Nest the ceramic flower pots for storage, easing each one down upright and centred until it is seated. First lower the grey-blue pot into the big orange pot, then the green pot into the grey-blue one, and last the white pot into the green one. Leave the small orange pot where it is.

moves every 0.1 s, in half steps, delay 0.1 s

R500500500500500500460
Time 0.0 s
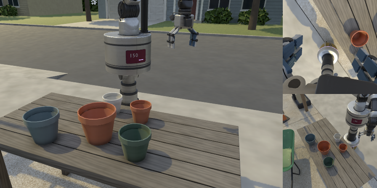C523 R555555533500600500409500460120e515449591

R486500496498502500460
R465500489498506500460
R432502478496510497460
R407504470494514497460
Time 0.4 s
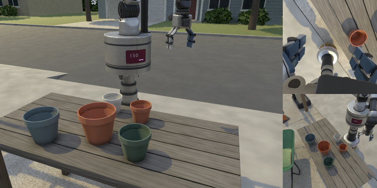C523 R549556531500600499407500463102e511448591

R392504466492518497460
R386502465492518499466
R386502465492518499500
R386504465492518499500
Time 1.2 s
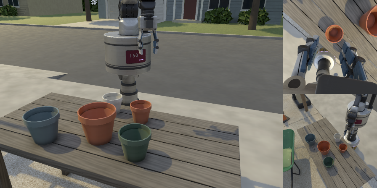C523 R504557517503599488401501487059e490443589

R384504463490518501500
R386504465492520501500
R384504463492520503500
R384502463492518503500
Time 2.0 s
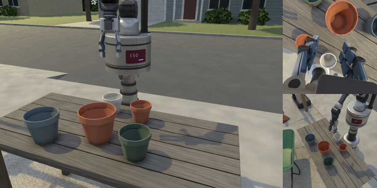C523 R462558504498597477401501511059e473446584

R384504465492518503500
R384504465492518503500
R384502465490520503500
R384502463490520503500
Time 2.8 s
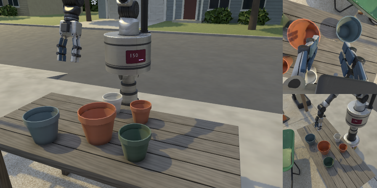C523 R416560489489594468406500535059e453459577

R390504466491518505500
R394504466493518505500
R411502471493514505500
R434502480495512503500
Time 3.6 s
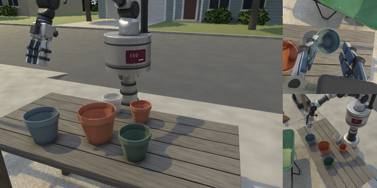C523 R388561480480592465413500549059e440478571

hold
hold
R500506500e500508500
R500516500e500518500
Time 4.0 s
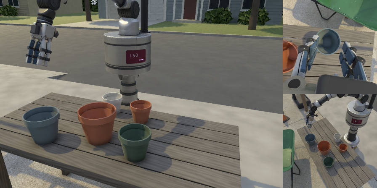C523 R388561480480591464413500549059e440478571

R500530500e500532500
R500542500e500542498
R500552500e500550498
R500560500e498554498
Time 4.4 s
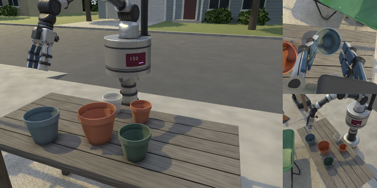C523 R388567481480591464413500549059e440483571

R500560500e498554498
R500556500e500552498
R500550500e500550500
R500550500e500550500
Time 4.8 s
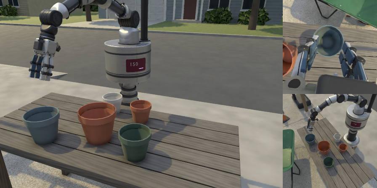C523 R388580480480591464413500549059e440496571

R500550500e500550500
R500550500e500550500
R500546500e500548500
R500546500e500548500
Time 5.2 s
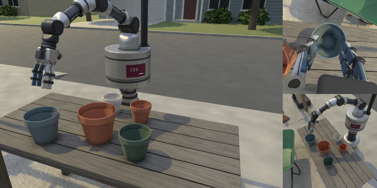C523 R388590480480591464413500549059e440505571

R500548500e500548500
R500548500e500548500
R500548500e500548500
R500548500e500548500
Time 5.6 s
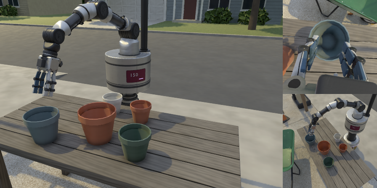C523 R388599480480591464413500549059e440515571

R500548500e500548500
R500546500e500546500
R500538500e502542500
R500526500e502534502
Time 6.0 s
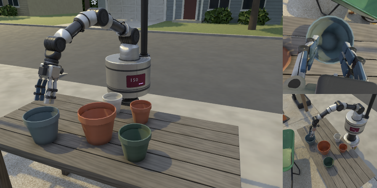C523 R388608480480591464413500549059e440524571

R500512500
hold
hold
hold
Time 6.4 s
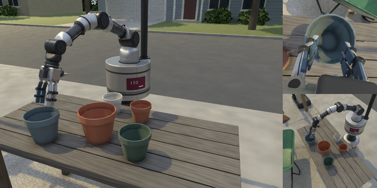C523 R388609480480591464413500549059e440526572

hold
hold
R496522489
R487544478
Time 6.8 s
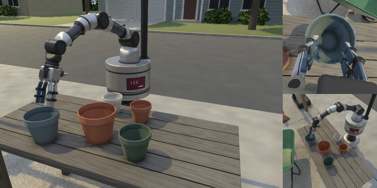C523 R388610480480591464413500549059e440527571

R481572465
R477584462
R484592471
R490590482
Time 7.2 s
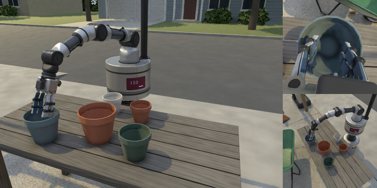C523 R385623474480591465413500549059e437542567

R495572491
R498552498500500500540
R498530498500500500540
R500514500500500500540
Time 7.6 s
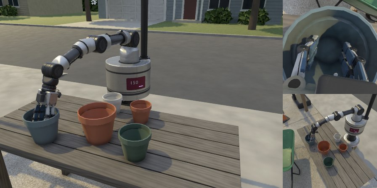C523 R384637473480592465413500549065e436560565

R500504500498500500540
R500500500498500500540
R500498498500500500539
hold
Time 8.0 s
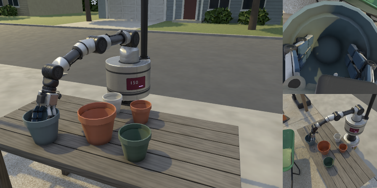C523 R384638473480591465413500549090e436559565

hold
hold
R500478500
R500458500
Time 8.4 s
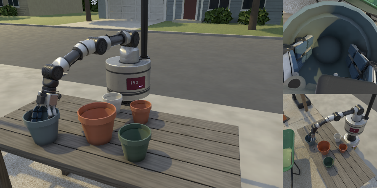C523 R384637473481592465413500549092e436560565

R502430500
R508418501
R516398500500498500500
R528386500500496500500
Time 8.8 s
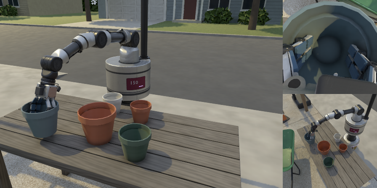C523 R385622472480591465413500549093e437547566

R546382501500492500500
R564390501500490500500
R581406502500488500500
R595420502500486500500
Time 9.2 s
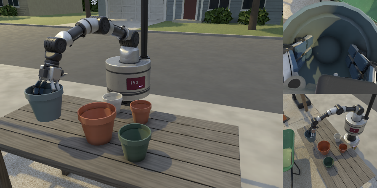C523 R396601473482591463410500544094e443527569

R609436502500484500500
R617452503502484500500
R621468503502482500500
R623480502500482498500
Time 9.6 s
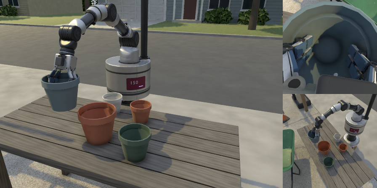C523 R418592473486591462406499533094e455513573

R623488502500482498500
R621494501500482500500
R607500503502484500500
R587502502500486498500
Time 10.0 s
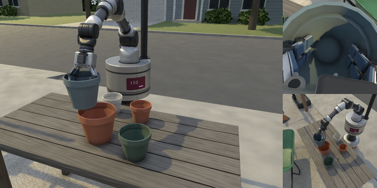C523 R439591473490591460403499523094e462507575

R558506502500490498500
R538508502
R520506501
hold
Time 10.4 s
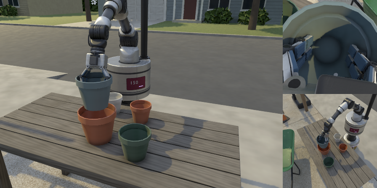C523 R450593474493591460402500518094e468505575

hold
hold
hold
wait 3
R498516502
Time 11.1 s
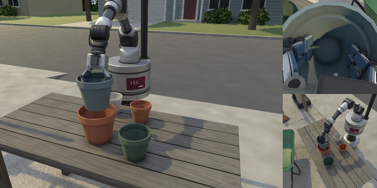C523 R451593474493591460402500518094e468505575

R497536504
R495564505
R495576503
R495586503502500500500
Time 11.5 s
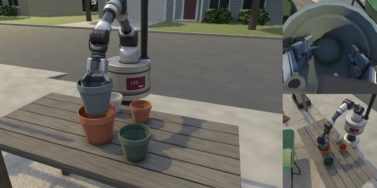C523 R450601474493591460402500518094e467509572

R498590502
R500588502
R502580502
R502564502
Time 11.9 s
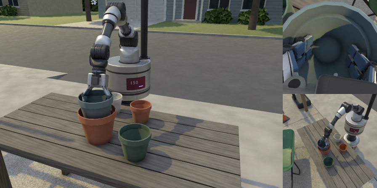C523 R449619474493592461402500518094e466517567

R502548502
R500536502
R500530502
R500524500
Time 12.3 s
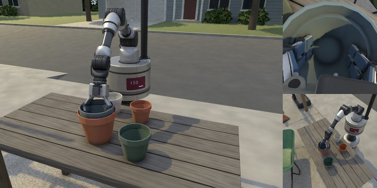C523 R450629474493592461402500518094e466521564

R500518500
R500512500
R500510502
hold
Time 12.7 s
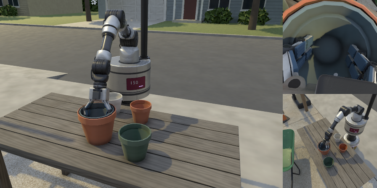C523 R449634474493592461402500518094e465524563

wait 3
R502500502
hold
R500502502
R500502500498500500490
R500500500498500500490
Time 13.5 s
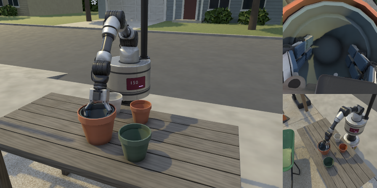C523 R450634474493592461402500518094e466524563

R500500502500500500490
R500498502500500500468
R500490500500500500490
R500474500500500500460
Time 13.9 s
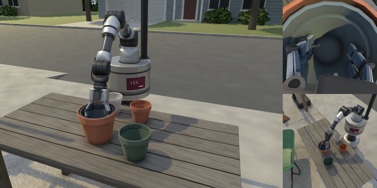C523 R450634474493592461402500517081e466524563

R500452500500500500460
R500424500
R505404497500498500500
R522400487498496500500
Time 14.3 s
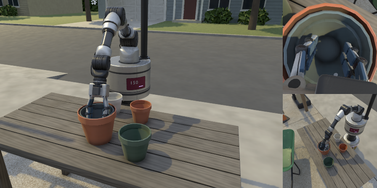C523 R450623474493591460402500517055e466516567

R544408478498492502500
R570436466496490501500
R590462454494486501500
R600490450494484499500
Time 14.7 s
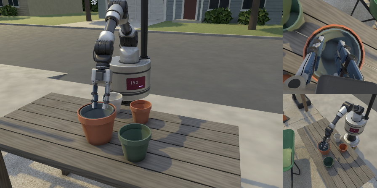C523 R459607470494591458401499512034e472512569

R605500449492482499500
R602506450492484499500
R602510450492484501500
R596518451492484499500
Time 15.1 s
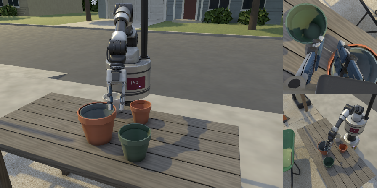C523 R479607460499589453400500501034e481519564

R583526458494486499500
R557528472494490499500
R533528485
R513518494
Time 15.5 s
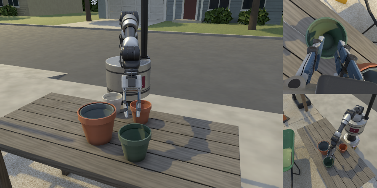C523 R493611453503587451400500493034e486526561

hold
hold
hold
hold
hold
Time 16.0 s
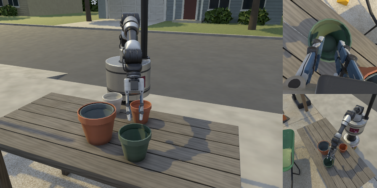C523 R495613452504587450400500492034e486528560

R501506482
R503516464
R504536448
R504554448
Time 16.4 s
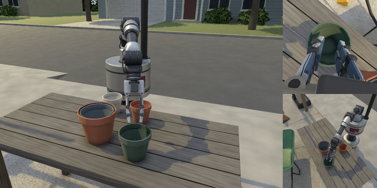C523 R495616446504587450400500492034e487537557

R501570464
R501580482
R501576494
R500568498
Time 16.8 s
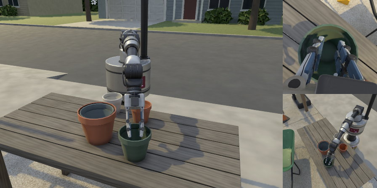C523 R496630442504587450400500492034e487557554

R500556498
R500540498500500500540
R500522498500500500540
R500512500500500500540
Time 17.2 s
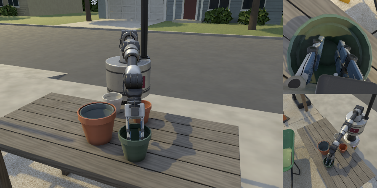C523 R496639442504587450400500492036e487565553

R500502500498500500540
R500500500500500500540
R500500500500500500540
R500500500500500500540
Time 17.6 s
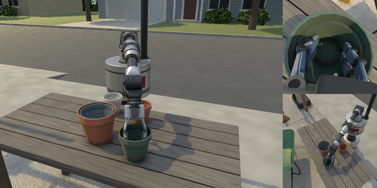C523 R496640442503587450400500492066e487566554

R500500500500500500540
R500500500500500500540
R500500498500500500540
R500500498498500498540
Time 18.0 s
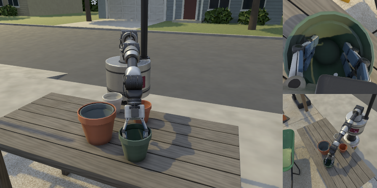C523 R496640442503587451400499492070e487567554

R500500498498500498540
R502500498498500500540
R502500498500500500540
R502500498500500500540
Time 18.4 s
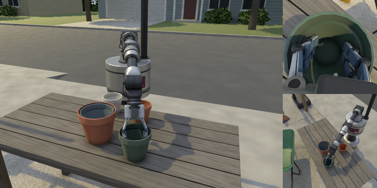C523 R496640442503587451400500492070e487566554

R500500498498500500540
R500500498498500500540
R498500498498500498540
R498500498500500498540
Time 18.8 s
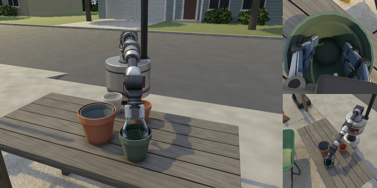C523 R496640442504587451400500492070e487567554

R500500498498500500540
R500500498498500500540
R500500498498500500540
R500500498500500500540
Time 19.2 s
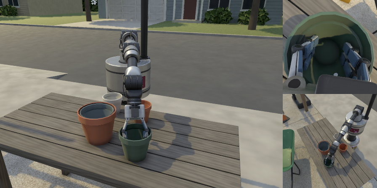C523 R496640442504587450400500492071e487566553

R500500498500500500540
R500500500498500500540
R500500500498500500540
R500500498498500500540
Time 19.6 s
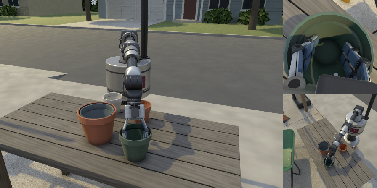C523 R496640442504587450400500492071e487567554

R500500498500500500540
R500500498500500498540
R500500498500500498540
R500500498498500500540
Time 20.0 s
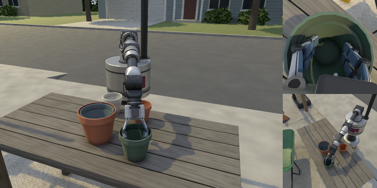C523 R496640442504587451400500492071e487568554

R500500500498500500540
R500500500498500500540
R500500498500500498540
R500496498500500500540
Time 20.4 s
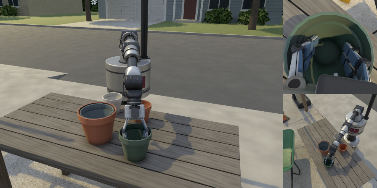C523 R496640442504587450400500492071e487566553

R500480498500500500540
R500460500498500500540
R498434500498500500540
R495420503500500500540
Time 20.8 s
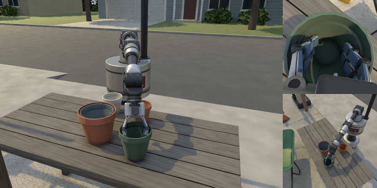C523 R496634442504587450400500492071e487559553

R491404505500502500540
R486394510500502500540
R475386517500504500540
R466390527500506500540
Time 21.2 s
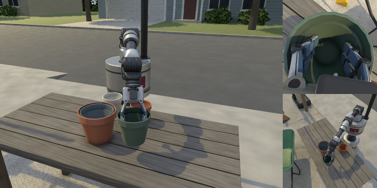C523 R493614443503586450400500494071e486541556

R450400535500508500540
R439412546500510500540
R423434556502512500540
R414454560502514500540
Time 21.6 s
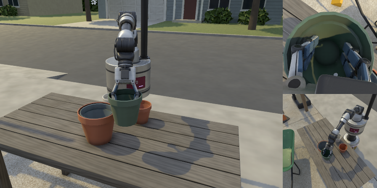C523 R482597452500586450400500500071e481521563

R408474565502514500540
R405486567500516500540
R407496567500516500540
R414498562500514500540
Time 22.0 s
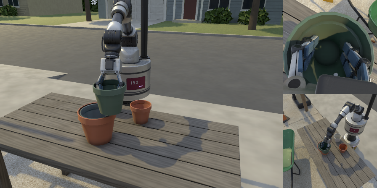C523 R463594464495586449401500510071e474507572

R425502554502512500540
R441504542502510500540
R461508531502506500540
R477508519502504500540
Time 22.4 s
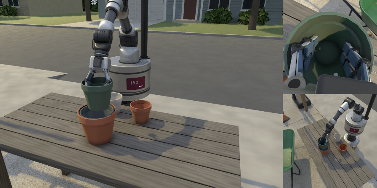C523 R452595472492586450401500517071e469503576

R489504508502502500540
R496500501500502500540
R500498500500500500540
R502498502500500500540
